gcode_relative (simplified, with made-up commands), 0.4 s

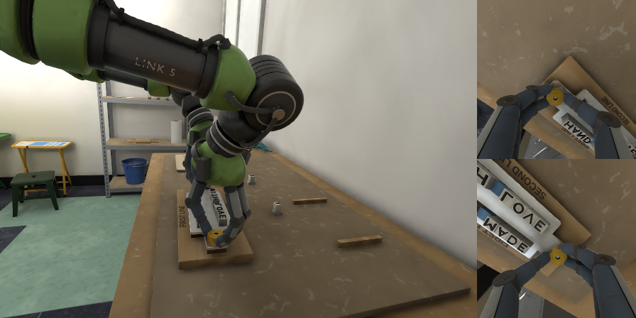R 452 -130 858, 1 -1 -100, 71 -70 1, 16, tips 0 -17 144, 12 15 146, -12 17 146. L 459 95 858, -1 2 -100, 61 -79 -2, 17, tips 0 18 144, 12 -16 146, -12 -16 147. Base. Camera 379 -473 1080, 28 92 -27, 96 -27 7

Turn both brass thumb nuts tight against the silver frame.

T1 G91 G1 X-0.4 Y0.8 Z0.0 A-0.3 B0.1 C-4.6 S0.3
T1 M100 (thumb) 0.0 4.5 -4.0
T1 M100 (index) 0.0 -3.7 -2.5
T1 M100 (middle) 0.0 -3.7 -2.6
T2 G91 G1 X-0.3 Y0.2 Z-0.1 A-0.3 B-0.4 C-3.8 S2.2
